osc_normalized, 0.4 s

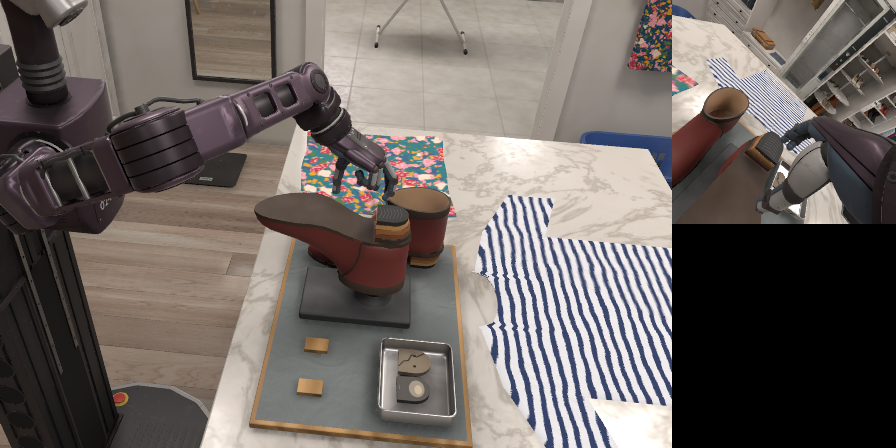R 559 -14 1165, 1 0 -100, 100 2 1, 69, tips 13 -2 105, 20 80 106, 5 78 107, -8 34 55, -18 33 50. Base. Camera 584 -879 1752, -6 79 -61, 99 11 4

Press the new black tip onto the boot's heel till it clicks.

[-0.182, -0.116, 0.169, 0.000, 0.000, 0.000, -0.75, 0.000, 0.000, 0.000, 0.000, 0.000, 0.000, 0.000, 0.007, 0.000, 0.000, 0.000, 0.000, 0.000, 0.000, 0.000, 0.000, 0.000, 0.000]
